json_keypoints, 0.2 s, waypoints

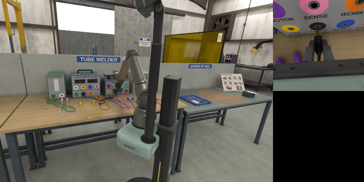R 581 -394 52, 52 -38 -76, -60 -80 0, 18. Base. Camera -348 832 530, 46 -84 -28, -87 -49 5
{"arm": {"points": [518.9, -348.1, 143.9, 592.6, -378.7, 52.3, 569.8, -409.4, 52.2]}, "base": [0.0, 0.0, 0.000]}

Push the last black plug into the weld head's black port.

{"arm": {"points": [521.1, -349.5, 144.8, 589.5, -387.5, 53.2, 577.6, -403.5, 53.2]}}
